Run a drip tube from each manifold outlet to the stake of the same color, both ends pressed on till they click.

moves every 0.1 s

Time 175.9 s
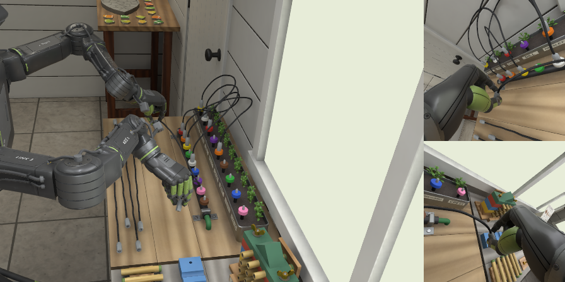C532 R495697491520597487589477461003t515534624i516560625m507545563r490543556l478541551e447644431 L471698592509597521426521436003t515465625i516440626m507455563r490459557l478459551e401647627

R511470497527515490500 L518471471480488481500
R513471498528515490500 L518472470480487481500e511498490
R518475500527514490500 L518474469480487482500
R534485504523512491500 L519476463481488482500
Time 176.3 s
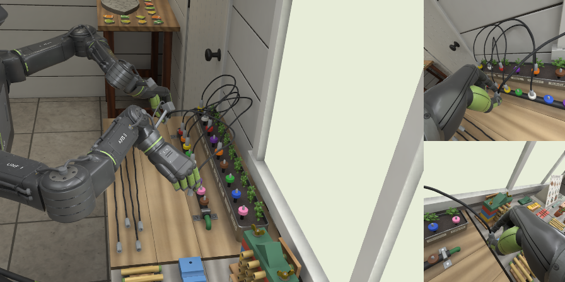C532 R501686492533593517576484437003t515534624i516560625m507545563r490543556l478541551e444646424 L478688579531595498443517419003t515465625i516440626m507455563r490457556l478458551e406647623

R550496509520511493500e507511511 L520482457482489483500i502510497
R558506511517509494500i501492498e511511521 L520491452484491485500t502489496i502512496
R557512512513507494500t501509497i501491497e512512526 L520499451487492487500t502487495i502514495
R546523510508505496500t501511497i501489496 L520512462491494491500t502485495i502515495
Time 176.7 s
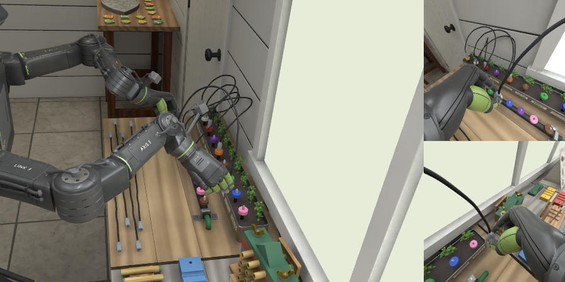C532 R527686497547580537564499423003t515534624i516560625m507545563r490543556l478541551e448651431 L489682556554582480461504408002t515465624i516440626m507455563r490457556l478458551e417650610

R532531508504503497500t502513496i502487495 L519523476494496494500t501491497i501510497m500500499
R520529506502501498500t502515495i503486495 L514524491t502489497i502511496e507513489
R510522504t502516494i503484494 L508519500499500498500t502491498i502510497
R503511502 L503509503t502489497i502512496
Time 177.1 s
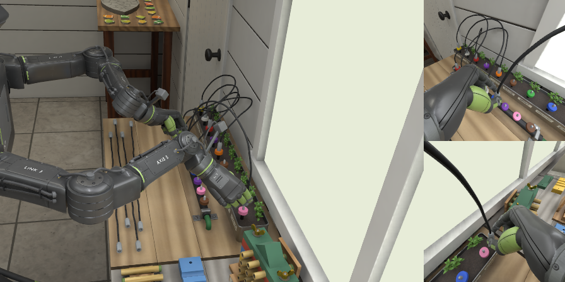C532 R537698499549577540561501421002t515535624i517559625m507545563r490543556l478541551e450657438 L496691550559577478464501407003t515465624i516440625m507455562r490457556l478458551e421656603

R499503501t502513496i501487495 Lt501491497i501508497
Rt501507498i500492497m500500499
Rt501506499i500494498 L498499500
hold
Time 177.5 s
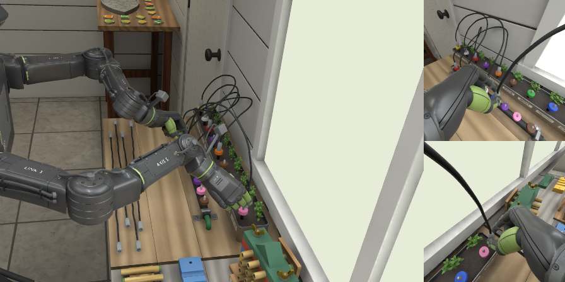C532 R537699499550577540562501421003t515534624i516560625m507545562r490543556l478541551e451658438 L496692550560577478464501407003t515465624i516440625m507455562r490457556l478458551e420657603

R499499501
L498499501
L498499502
hold
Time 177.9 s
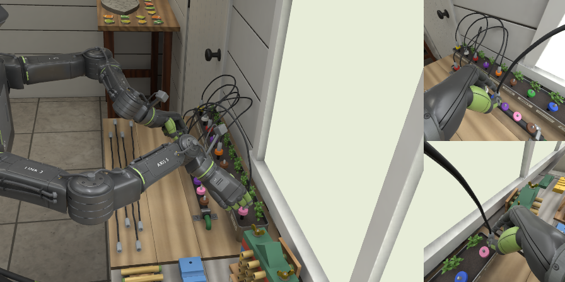C532 R538699499550577540562501421003t515534624i516560625m507545562r490543556l478541551e451658438 L496692550560577478464501407003t515465624i516440625m507455562r490457556l478458551e420657604

hold
hold
hold
hold
R498505515501500501500t502509497i501492498m500500501
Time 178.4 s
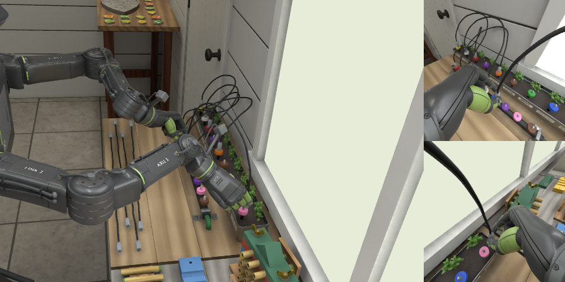C532 R538699499550577540562501421003t515534624i516560625m507545562r490543556l478541551e451658438 L496692550560577478464501407003t515465624i516440625m507455562r490457556l478458551e420657604

R498510527502500502500t502514495i502487496r499500500 Lt502492498m500500501
R498508522t502515495i502485495
Rt502515495i503484494
Rr500501500
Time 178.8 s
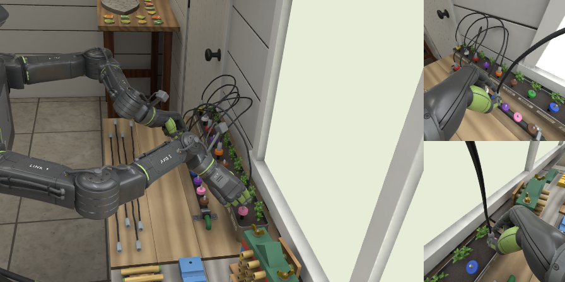C532 R537703507548577541562504421002t515536624i516560625m507545563r490542556l478541551e452660444 L496692551560577478464501407003t515465624i516440625m507455563r490457556l478458551e420657604

hold
hold
hold
R499498502
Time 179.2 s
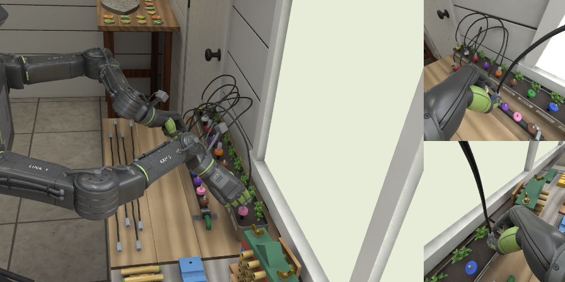C532 R537703506548577541562504421002t515535624i516559625m507545563r490543556l478541551e452660444 L496692550560577478464501407003t515465624i516440625m507455563r490457556l478458551e420657604

hold
hold
hold
hold
